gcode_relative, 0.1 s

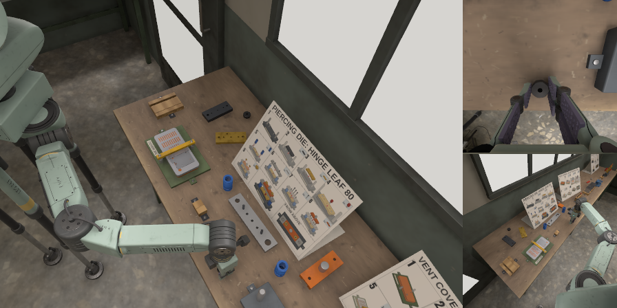R 831 -203 845, 0 0 -100, 71 -71 0, 30. Base. Camera 906 -502 1892, -12 56 -82, 97 24 3

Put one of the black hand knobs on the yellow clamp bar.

G91 G1 X-1.4 Y1.5 Z9.0 A0.0 B0.0 C0.2 S20.7
